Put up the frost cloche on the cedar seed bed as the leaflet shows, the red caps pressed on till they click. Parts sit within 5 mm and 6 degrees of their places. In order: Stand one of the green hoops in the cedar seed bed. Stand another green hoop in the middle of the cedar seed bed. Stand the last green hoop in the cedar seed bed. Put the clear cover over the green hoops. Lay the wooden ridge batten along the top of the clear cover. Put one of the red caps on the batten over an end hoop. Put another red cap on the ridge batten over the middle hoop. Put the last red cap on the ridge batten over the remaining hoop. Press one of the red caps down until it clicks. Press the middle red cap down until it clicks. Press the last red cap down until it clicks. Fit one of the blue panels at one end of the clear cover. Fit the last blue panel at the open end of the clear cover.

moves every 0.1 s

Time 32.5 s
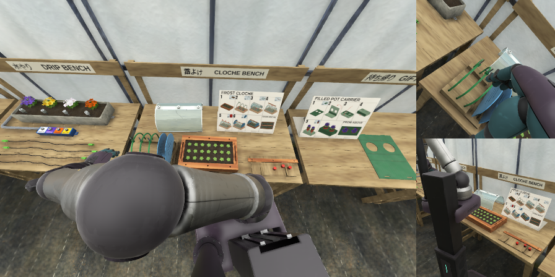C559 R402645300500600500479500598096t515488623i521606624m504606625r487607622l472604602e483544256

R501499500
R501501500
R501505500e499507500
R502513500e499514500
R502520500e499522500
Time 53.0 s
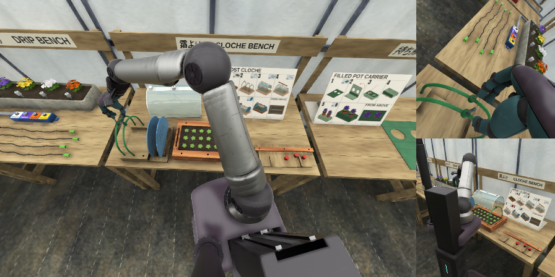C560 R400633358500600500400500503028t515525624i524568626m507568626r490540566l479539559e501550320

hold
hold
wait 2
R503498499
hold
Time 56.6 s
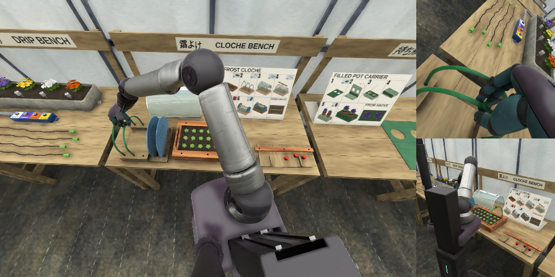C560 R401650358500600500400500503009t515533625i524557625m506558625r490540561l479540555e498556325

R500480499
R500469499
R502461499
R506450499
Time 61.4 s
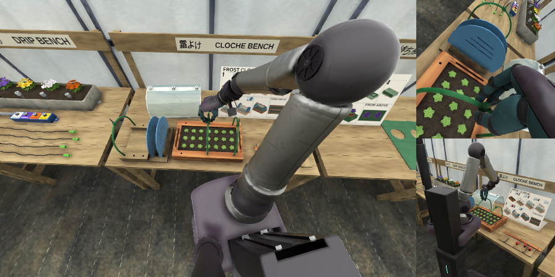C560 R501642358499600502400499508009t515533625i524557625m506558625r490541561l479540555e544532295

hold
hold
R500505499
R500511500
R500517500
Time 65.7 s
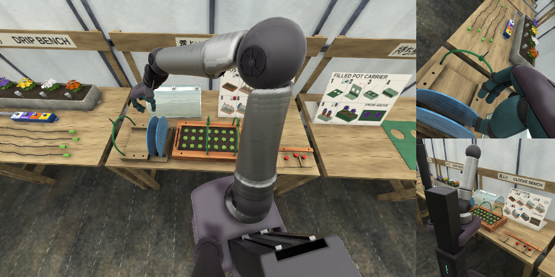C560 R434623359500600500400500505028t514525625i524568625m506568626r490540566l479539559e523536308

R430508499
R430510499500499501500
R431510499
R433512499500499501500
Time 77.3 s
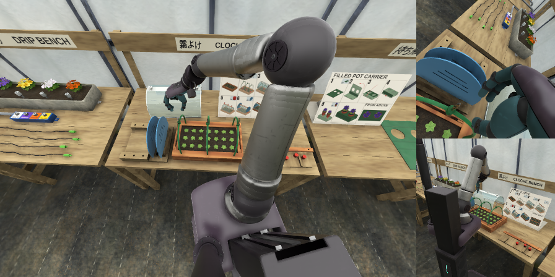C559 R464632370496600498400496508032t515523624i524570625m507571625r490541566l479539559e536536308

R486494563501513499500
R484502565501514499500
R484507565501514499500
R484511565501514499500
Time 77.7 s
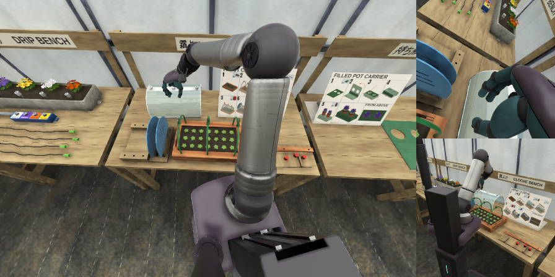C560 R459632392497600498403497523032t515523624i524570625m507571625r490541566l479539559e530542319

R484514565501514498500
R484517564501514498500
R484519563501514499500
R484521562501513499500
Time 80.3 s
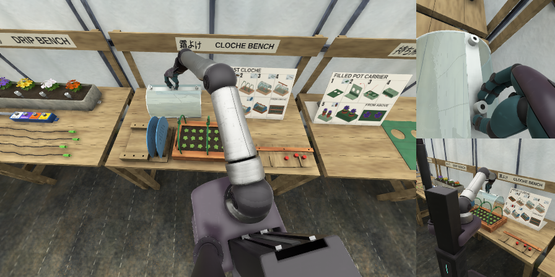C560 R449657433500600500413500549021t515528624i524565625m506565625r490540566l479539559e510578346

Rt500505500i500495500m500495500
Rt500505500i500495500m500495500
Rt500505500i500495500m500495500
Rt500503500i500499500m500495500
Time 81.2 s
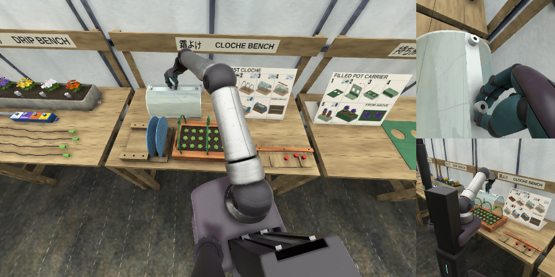C560 R449657433500600500413500549012t515532624i524560626m507558625r491540563l479539557e510578346

Rm499497499r500500497
Rl501501498
Rr500500497l500500498
hold
Rr500501497l500500498
hold
R502495499
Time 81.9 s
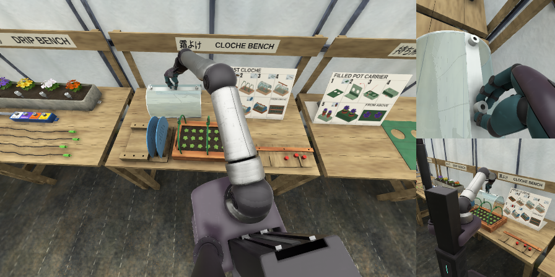C560 R449657433500600500413500549012t515532624i524560626m506558625r491541559l479540553e510578346

R502486498r499501499l500501499
R506470495
R511453489
R517440483
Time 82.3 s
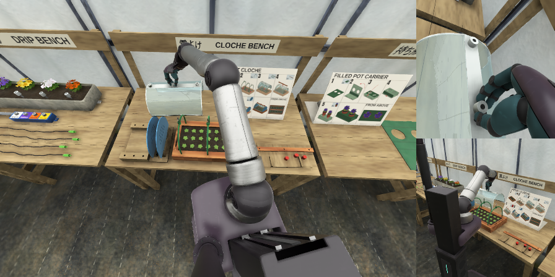C560 R451648431500600500413500549012t515533624i524561626m506558625r490541558l478541553e512573343

R521435476500501500500
R525434472
R527435469e517452463
R528437466500501500500e517454461
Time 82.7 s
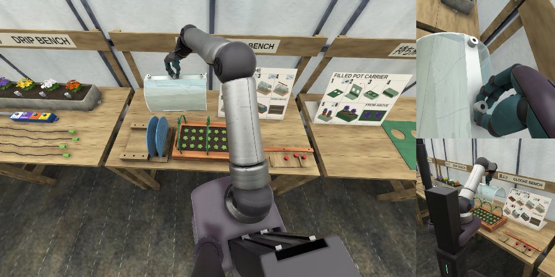C560 R458627422500600500413500550012t515533624i524561626m506558625r490541558l478541553e517557334

R529438464e517457458
R529440462500501500500
R530442459499501500500
R531445457
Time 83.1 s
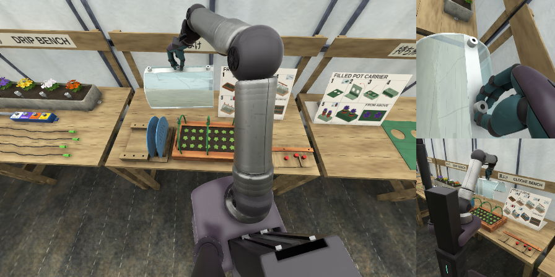C560 R467608410500600500414500551012t515533624i524561626m506558625r490541558l478541553e523543319

R532449453499501500500
R533456449500501500500
R535464444500501500500
R537476441
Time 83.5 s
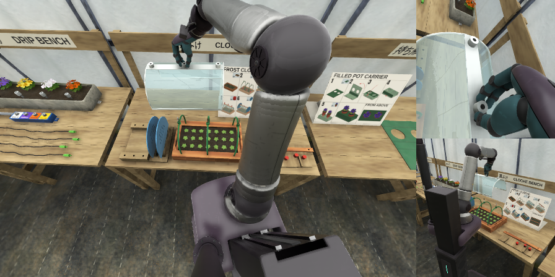C560 R478595394500600501415499552012t515533624i524561626m506558625r490541558l478541553e529533301

R539489439499501500500
R539505439499501500500
R539519441
R537532446500501500500
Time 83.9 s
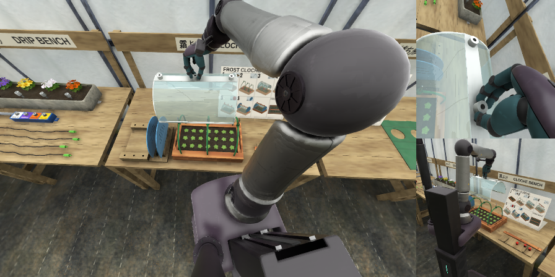C560 R490596375500600500415499553012t515533624i524561626m506558625r490541558l478541553e532528280

R535542452
R531550459t500507498i499494498r500501499
R525555467
R519552476
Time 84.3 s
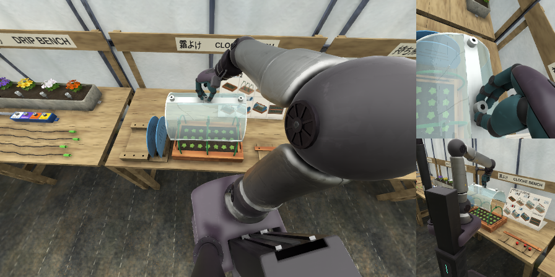C559 R499613362499600501415499553012t515532624i524560626m506558625r490542557l478541553e532527269

R512543485
R507530492
hold
hold
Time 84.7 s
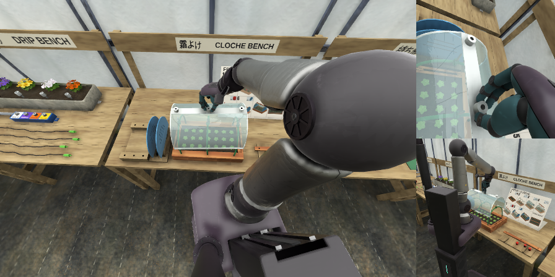C560 R501623359499600500415499553012t514532624i524560626m506558625r490542557l478541553e532527271

hold
hold
R499504499500502500500
R498509499500503500500
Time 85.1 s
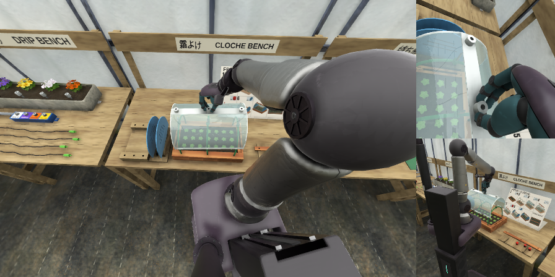C559 R501624359500600500416499554012t514532624i524560626m506558625r490542557l478541553e532527271

R498515499501504501500
R498518500501504501500
R499522499
R500524499
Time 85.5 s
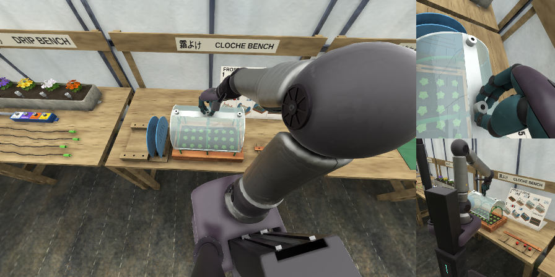C559 R500630359499600501418498557012t514532624i524560626m506558625r490542557l478541553e532527274

R500520499
R501514499
R501507499
R501504499
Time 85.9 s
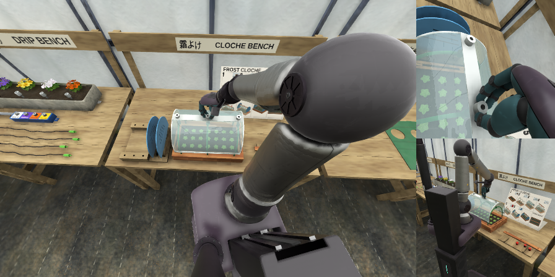C560 R500635359499600501418499557012t514532624i524560626m506558625r490542557l478541553e533528278

R502501499
R504500499
R505500499
R506500499
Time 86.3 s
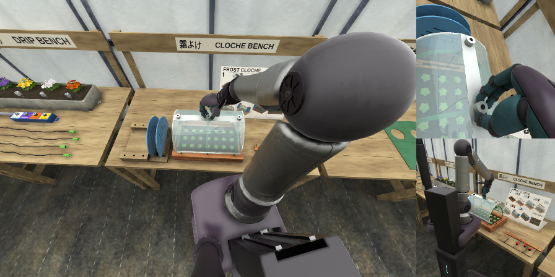C560 R501636359499600501418498557012t514532624i524560626m506558625r490542557l478541553e533528279

R504501499
R502502499
R499503499t502508498
R498502499
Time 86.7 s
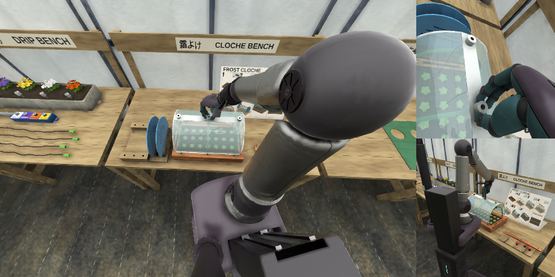C560 R502637359499600501418498557012t514532624i524560626m506558625r490542557l478541553e533528279

R498501499
hold
hold
hold
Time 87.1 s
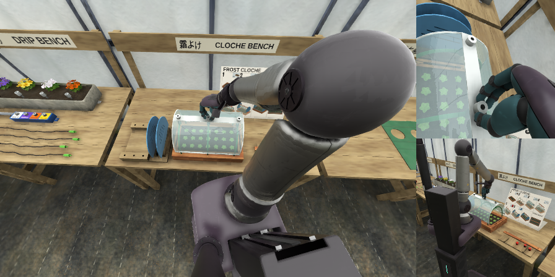C560 R501637359499600501418498557012t514532624i524560626m506558625r490542557l478541553e533528280

R501507500
R501515500500499501500
R501519500
R501518500t501506499i499496499m500498499
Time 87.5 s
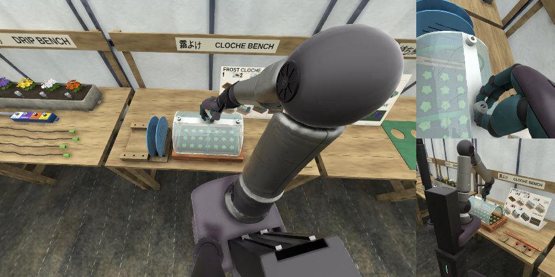C560 R501642359498600501418498557012t514532624i524560626m506558625r490542557l478541553e533528283

R501511499t500502500i500499500m500499500
Rt500499500i500501500m500501500
R501501499500500500500t500497500i500503500m500503500
Rt500495500i500505500m500506500
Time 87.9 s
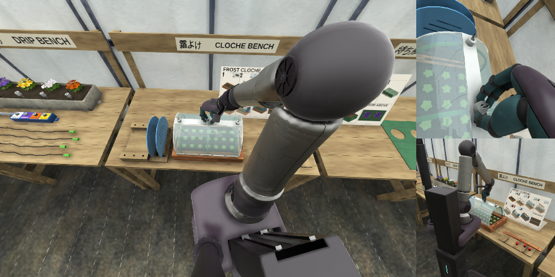C559 R501644359498600501418498557015t514530625i524562626m506560625r490542557l478541553e534529286

Rt501490500i500510500m500512500r500499504l500500502
Rt501489499i500508499m500510500
Rt501490499i500505499r500499503l500498505
Rt501493499i500501500r500500502
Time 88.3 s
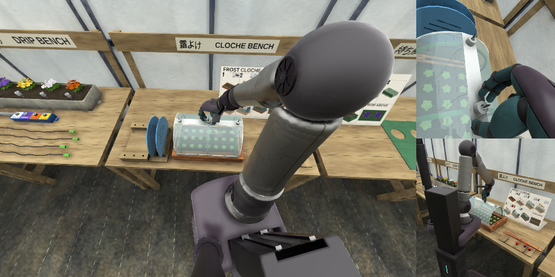C560 R501644359498600501418498557036t515520624i524571625m506571625r490541561l478540556e534529286

Rt500499500r500500502l501499504
Rt500503501
Rt500505501r500500502
Rr500500502l500500501
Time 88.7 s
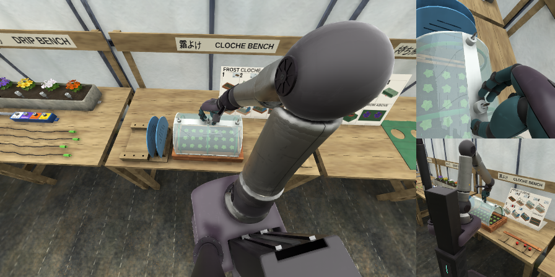C559 R501644359498600501418498557034t516521625i524571626m506571625r490541563l479539559e534529286

Rt499504500r500500502
Rr500500502
hold
Rr500499501
R501496499
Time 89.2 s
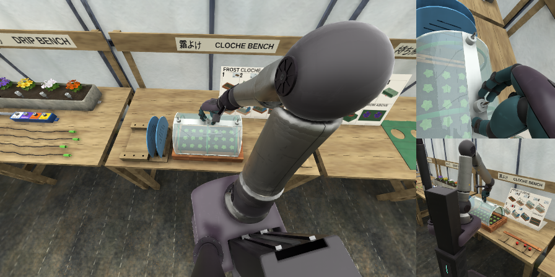C559 R501644359498600501418498557032t515524625i524571626m506571625r490540566l478539559e534529286

R501489499
R500479499
R500468499t500499500
R500465499
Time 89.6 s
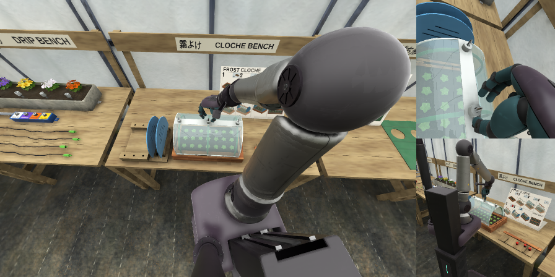C560 R501637359498600501418498557032t515524624i524571626m506571625r490540566l478539559e533528281

R501468499
R502477499
hold
hold
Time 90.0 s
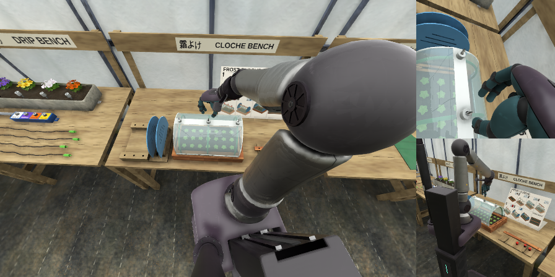C559 R501630359498600501418498557032t515523624i524571626m506571625r490540566l478539559e532527275

hold
hold
B499501500
B494506500
B485515500
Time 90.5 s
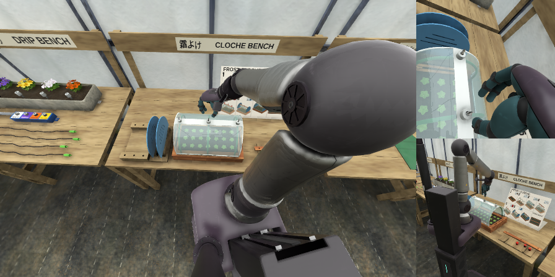C560 R501630359498600501418498557032t515523624i524571626m506571625r490540566l478539559e532527274

B475526500
B466536500
B460542500
B458544500
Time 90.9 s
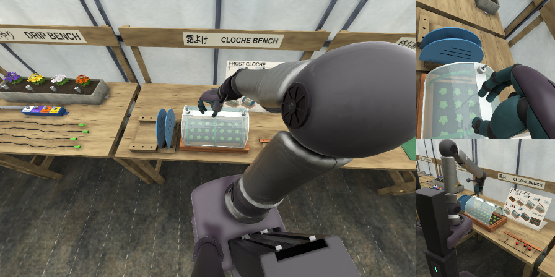C560 R501629359498600501418498557032t515523624i524571626m506571625r490540566l478539559e532527274

B460542500
B464538500
R501500501 B471531500
B480521500
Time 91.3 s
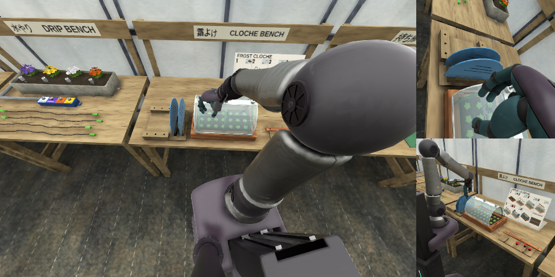C559 R501629360498600501418498557032t515523624i524571626m506571625r490540566l478539559e533527276

B491509500
hold
hold
hold
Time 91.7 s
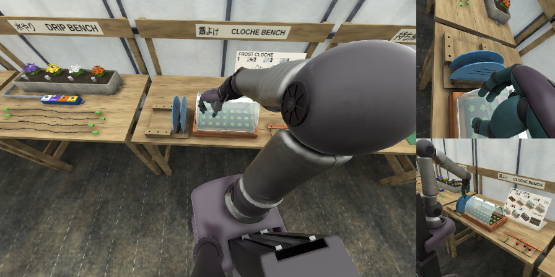C560 R501630359498600501418498557032t515523624i524571626m506571625r490540566l478539559e532527275

hold
hold
hold
hold
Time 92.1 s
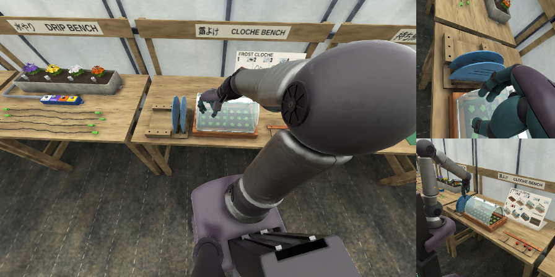C559 R501630359498600501418498557032t515523624i524571626m506571625r490540566l478539559e532527275

hold
Ri500501500m501499500
Rt500494501i499508501m500493497
Rt500482502i496520502m499481482
Rt500471500i495529499m499474463
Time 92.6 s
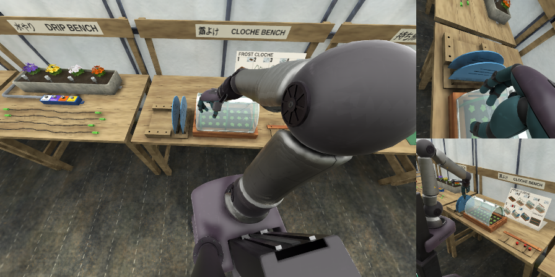C559 R501630359498600501418498557043t514513626i522584628m505557615r490540566l478539559e532527275

Rt500471498i494526497m501481455
Rt501480496i495516496m501493471
Ri496507498m501498488
Rm500500495
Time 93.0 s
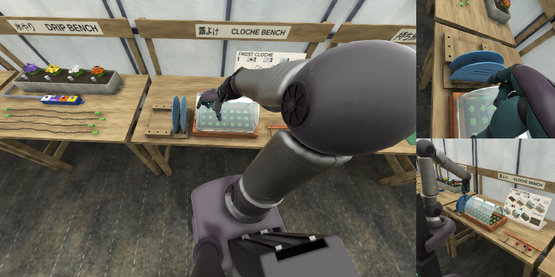C559 R501630359498600501418498557070t515488623i516605624m506543578r490540566l478539559e532527275

Rt500499500
hold
hold
R510500499500501500500t500515502i500491502
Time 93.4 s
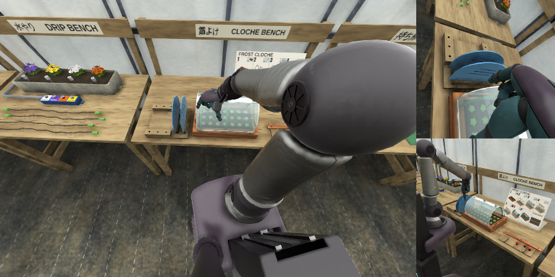C559 R501630359498600501418498557071t515488623i515605624m506544575r490540566l478539559e532527275

R521501500500503500500t500512502i500489502
R539503500500505500500t500513501i500485499
R553505501500507500500t500508496i500488494
R565507502500510500500t500509491i500488488
